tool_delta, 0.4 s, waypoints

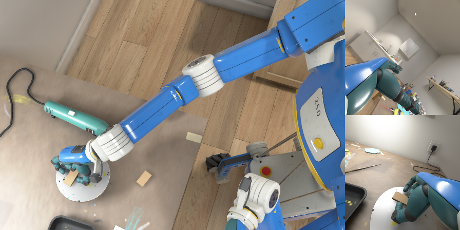R -278 1187 321, -20 89 -40, -89 0 45, 22, tips 17 21 106, 17 73 108, 6 43 70. L 36 886 62, -94 -10 -31, -32 10 94, 96, tips 15 12 123, 21 -106 124, 4 -106 125. Base. Camera 1239, 0 92 39, 100 0 0

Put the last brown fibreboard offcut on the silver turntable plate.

R493471471499500503499t500500500i500500500m500501504 L500500500500500500500 B500500500
